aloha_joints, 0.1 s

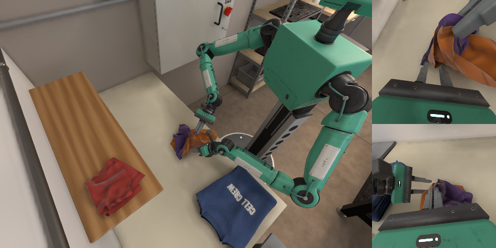R joints 51 37 -89 114 4 -47 64, 546 -11 943, 64 51 -57, 62 -79 -1, 3. L joints 28 33 -61 103 22 -43 -10, 581 55 868, 57 -47 -67, -82 -38 -43, 29. Torso joints 770. Base. Camera 818 473 1776, -22 -54 -81, -95 31 5
[0.497, 0.579, -1.062, 1.791, 0.386, -0.755, -0.180, 0.27, 0.898, 0.643, -1.561, 1.997, 0.078, -0.820, 1.123, 0.02, 0.770, 0.000, 0.000, 0.000]

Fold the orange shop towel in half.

[0.586, 0.618, -1.130, 1.731, 0.620, -0.647, -0.309, 0.44, 0.899, 0.643, -1.561, 1.996, 0.078, -0.819, 1.123, 0.00, 0.770, 0.000, 0.000, 0.000]
